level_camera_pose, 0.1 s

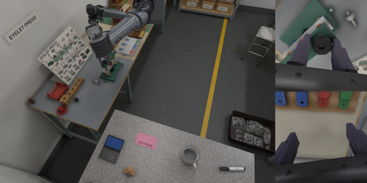R -423 984 1368, 0 100 0, -12 0 -99, 94. L -286 934 913, -1 100 0, -96 0 -27, 42. Base. Camera 1919, -3 83 56, 100 4 0
R394746592500600500488500401094 L429734478499600500404500473042 B500500500

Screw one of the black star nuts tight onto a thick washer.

L429734478499600500417500444026
